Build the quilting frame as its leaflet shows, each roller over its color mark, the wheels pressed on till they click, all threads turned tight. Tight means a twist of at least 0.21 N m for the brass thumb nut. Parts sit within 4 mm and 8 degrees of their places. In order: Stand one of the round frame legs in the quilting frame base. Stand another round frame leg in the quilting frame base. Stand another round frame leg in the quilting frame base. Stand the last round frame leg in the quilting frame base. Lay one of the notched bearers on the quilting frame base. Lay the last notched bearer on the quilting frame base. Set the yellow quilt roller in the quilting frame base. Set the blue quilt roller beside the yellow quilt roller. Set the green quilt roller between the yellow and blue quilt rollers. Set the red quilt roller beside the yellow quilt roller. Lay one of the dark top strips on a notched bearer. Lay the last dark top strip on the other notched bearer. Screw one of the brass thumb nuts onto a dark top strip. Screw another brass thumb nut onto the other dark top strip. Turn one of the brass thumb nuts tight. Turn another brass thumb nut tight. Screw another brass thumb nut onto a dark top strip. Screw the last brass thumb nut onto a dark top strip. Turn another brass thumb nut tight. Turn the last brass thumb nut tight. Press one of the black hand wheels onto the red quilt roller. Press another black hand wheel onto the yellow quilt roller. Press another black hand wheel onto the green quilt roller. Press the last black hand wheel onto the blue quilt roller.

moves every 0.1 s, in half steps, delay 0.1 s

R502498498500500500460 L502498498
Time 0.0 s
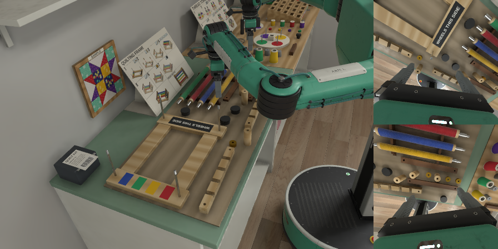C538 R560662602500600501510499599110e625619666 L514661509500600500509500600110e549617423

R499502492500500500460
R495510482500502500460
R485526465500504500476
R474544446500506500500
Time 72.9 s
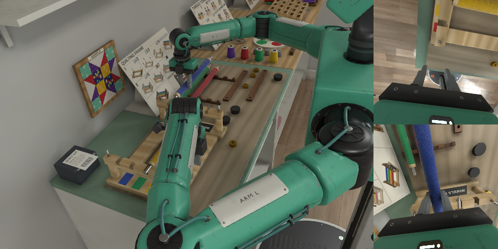C538 R480676539501600500589499455026e570627572 L487672414500600500546500589046e481623322

R427500387
R427500391
R427498391
R427498389
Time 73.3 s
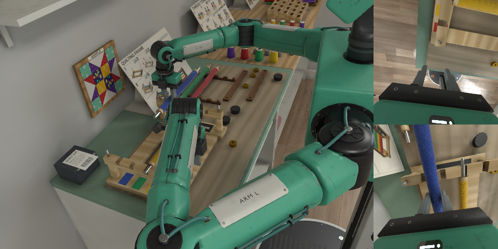C538 R464677514501600500589500455026e549628558 L487672414500600500546500589046e481623322

R427500389
R429500391
R429500391500498500500
R432500395
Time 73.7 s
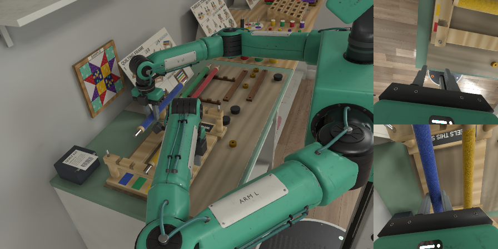C538 R448677490501600501590499455026e532628537 L487672414500600500546500589046e481623322

R439500404500500502500
R455498431
R475496460
R491496485
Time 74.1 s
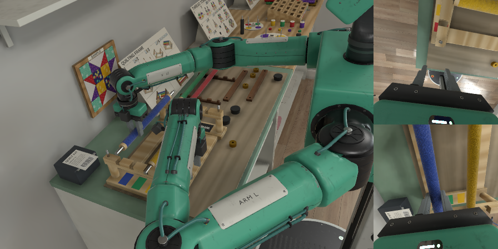C538 R436677471501600500590500456026e520626513 L487672414500600500546500589046e481623322

hold
hold
hold
hold
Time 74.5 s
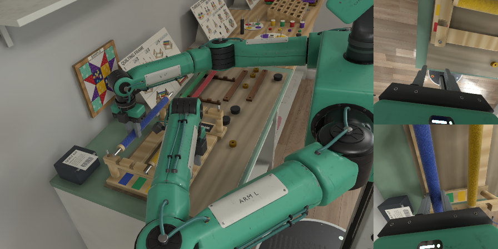C538 R435677470500600500590500456026e520626510 L487672414500600500546500589046e481623322

hold
R504496504
hold
R506496504
hold
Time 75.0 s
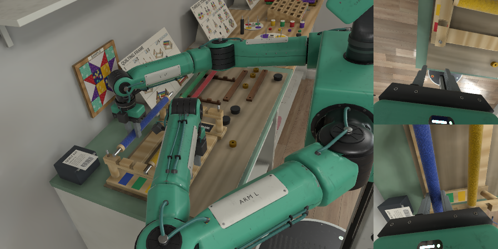C538 R435677470500600500590500456026e520626510 L487672414500600500546500589046e481623322

hold
hold
R502506504506500498500
R503514508508500495500
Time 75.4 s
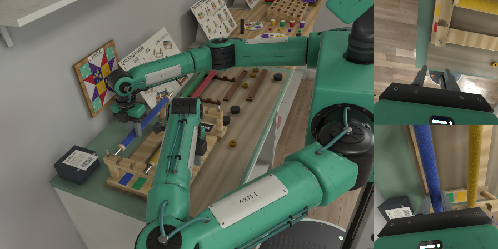C538 R435677470500600500590500456026e520626510 L487672414500600500546500589046e481623322

R502516506508500497500
R502516504506500498500
R504518502
R504518502
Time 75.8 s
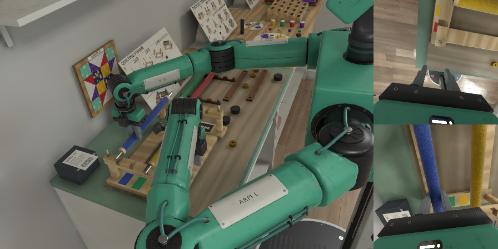C538 R435682471503600505590500456026e519627507 L487672414500600500546500589046e481623322

R504514500
R502510498
R502510498500500502500
R504510500498500502500
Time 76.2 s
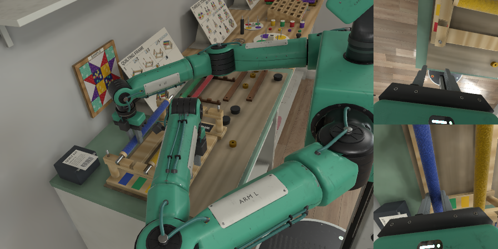C538 R434685471503600505590500456026e519629506 L487672414500600500546500589046e481623322

R506508504496500502500
R504506504
R504504502498500500500
R504502500498500500500
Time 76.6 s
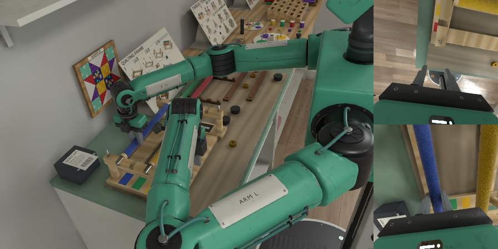C538 R435688471501600502590500456026e520631508 L487672414500600500546500589046e481623322

R504502502
hold
hold
R504502502498500500518
hold
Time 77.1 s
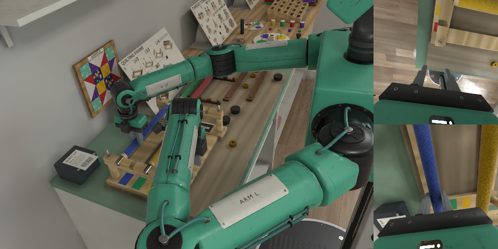C538 R435688471501600502590500456026e520631508 L487672414500600500546500589046e481623322

R504502502
hold
R504488502
R504472502
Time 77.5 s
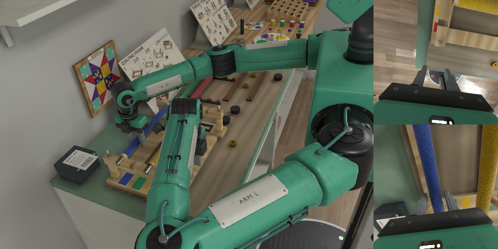C538 R435689471501600501590499456044e520631509 L487672414500600500546500589046e481623322

R512454523500500502493
R526440556
R539444589
R549460613
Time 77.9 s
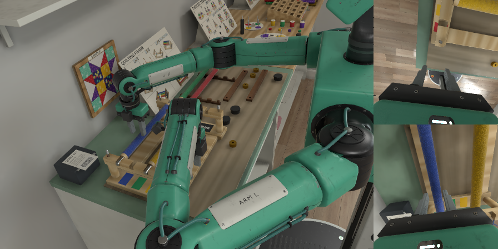C538 R438679479500600501590501456037e522627516 L487672414500600500546500589046e481623322

R551478620
R553488622
R553492622
R553492622
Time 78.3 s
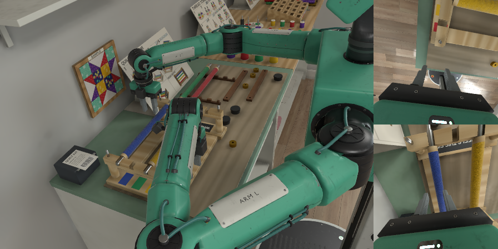C538 R448675505500600501590500456037e533625539 L487672414500600500546500589046e481623322

R553492622
R553494622
R553494622
R553492622
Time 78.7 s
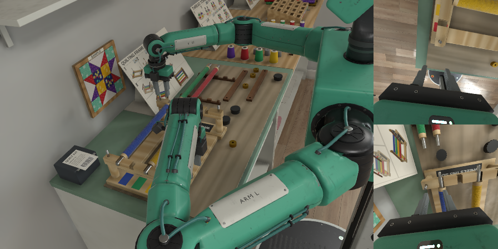C538 R459674532500600501590500456037e547625556 L487672414500600500546500589046e481623321

R553492620
R553492622
R553498622
R553506622
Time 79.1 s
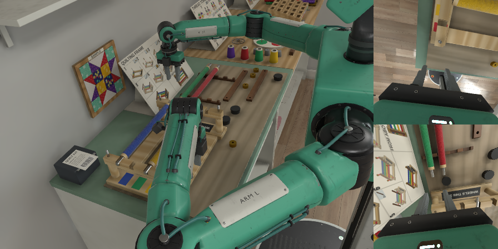C538 R470672559500600500590500456037e561624567 L487672414500600500546500589046e481623321

R551524614502500500500
R546550605
R536576583
R524596552
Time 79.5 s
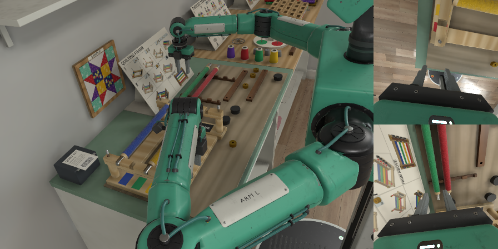C538 R480681583500600500590500456037e572626574 L487671414500600500546500589046e481623322

R514590525
R507564510
R502532500
R502512496
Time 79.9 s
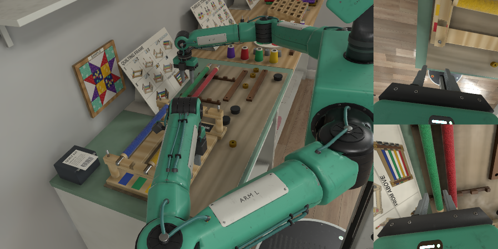C538 R482698589501600500590499456037e574634574 L487672414500600500546500589046e481623322

hold
hold
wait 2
R500496496
hold
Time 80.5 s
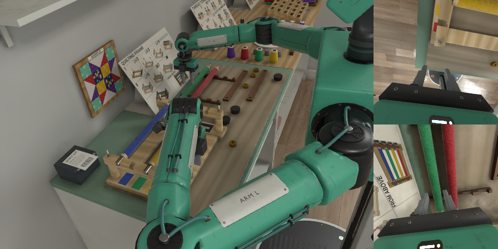C538 R482699589501600501590500456037e574635573 L487672414500600500546500589046e481623322

hold
hold
R502510496
R502526494
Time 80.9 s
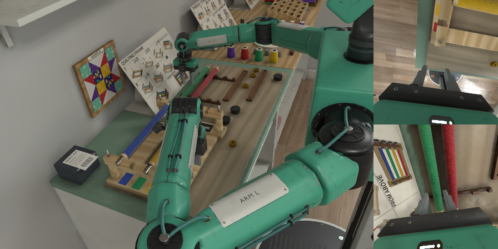C538 R482699588500600501590500456037e574635573 L487672414500600500546500589046e481623322

R504542494
R504546498
R502538500
R502528498500500500463
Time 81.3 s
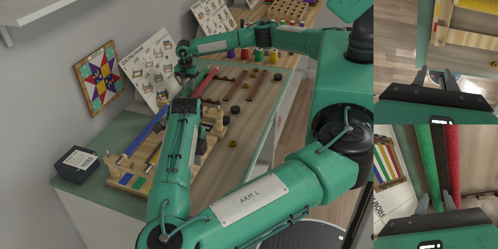C538 R482708588501600501590500456037e573638572 L487672414500600500546500589046e481623322

R502512498
R504504498
hold
R504500498
R504488498
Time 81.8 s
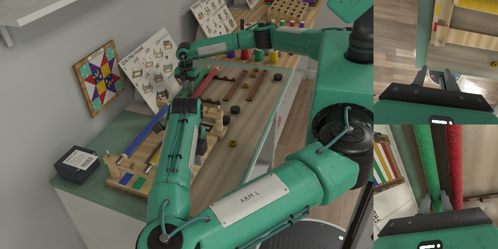C538 R482710588500600501590500456026e573640572 L487672414500600500546500589046e481623322

R504466498
R502426498
R500394494
R496378480
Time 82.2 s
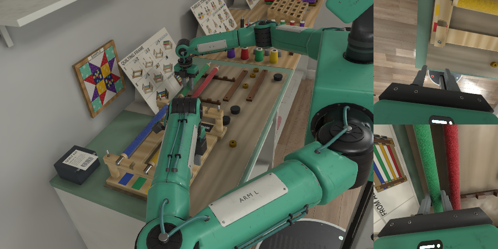C538 R482703588500600500590500456026e574637573 L487672414500600500546500589046e481623322

R491378463
R483394439
R475416414
R470446392
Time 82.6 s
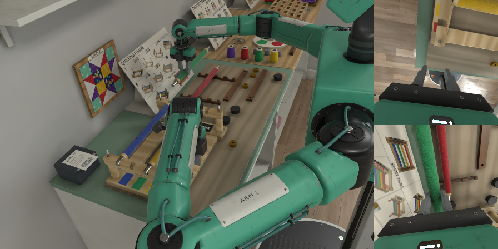C538 R480679580500600500590500456026e573627574 L487671414500600500546500589046e481623322

R467468380
R466490376500500500500
R466500376
R467504378
